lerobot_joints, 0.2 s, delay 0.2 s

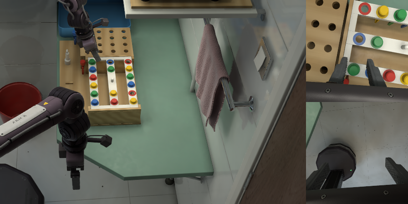R joints 140 61 -133 117 -82 20 138, 419 -308 1063, 0 0 -100, 0 -100 0, 110. L joints 71 72 -89 106 -59 -22 125, 500 351 883, 34 4 -94, 12 -99 0, 37. Torso joints 759. Base. Camera 446 -1114 2317, 14 64 -76, 99 -10 9
{"right_j1.pos": 140.0, "right_j2.pos": 61.0, "right_j3.pos": -133.3, "right_j4.pos": 116.8, "right_j5.pos": -82.0, "right_j6.pos": 20.2, "right_j7.pos": 138.5, "right_grip.pos": 100, "left_j1.pos": 71.4, "left_j2.pos": 72.1, "left_j3.pos": -88.8, "left_j4.pos": 105.7, "left_j5.pos": -58.5, "left_j6.pos": -22.2, "left_j7.pos": 124.6, "left_grip.pos": 34, "t1.pos": 759.2, "forward.pos": 0.0, "left.pos": 0.0, "turn_left.pos": 0.0}

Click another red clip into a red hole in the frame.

{"right_j1.pos": 139.8, "right_j2.pos": 60.7, "right_j3.pos": -133.4, "right_j4.pos": 116.5, "right_j5.pos": -81.9, "right_j6.pos": 20.3, "right_j7.pos": 138.4, "right_grip.pos": 100, "left_j1.pos": 65.9, "left_j2.pos": 82.4, "left_j3.pos": -90.7, "left_j4.pos": 114.2, "left_j5.pos": -50.4, "left_j6.pos": -23.5, "left_j7.pos": 118.9, "left_grip.pos": 34, "t1.pos": 759.2, "forward.pos": 0.1, "left.pos": -0.1, "turn_left.pos": 0.0}
